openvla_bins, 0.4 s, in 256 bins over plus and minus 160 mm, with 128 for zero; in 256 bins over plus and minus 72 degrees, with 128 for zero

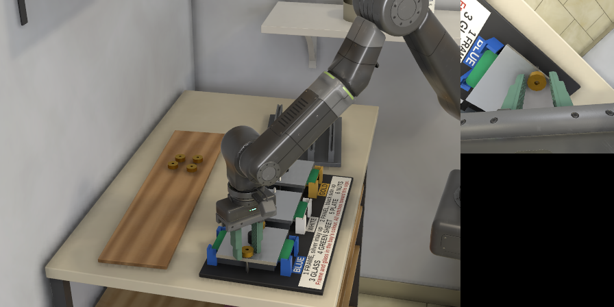R 33 191 1525, 2 88 47, -86 26 -45, 34. Base. Camera 948, -2 -88 -47

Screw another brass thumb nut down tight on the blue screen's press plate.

128 128 128 126 53 88 78 128 128 128
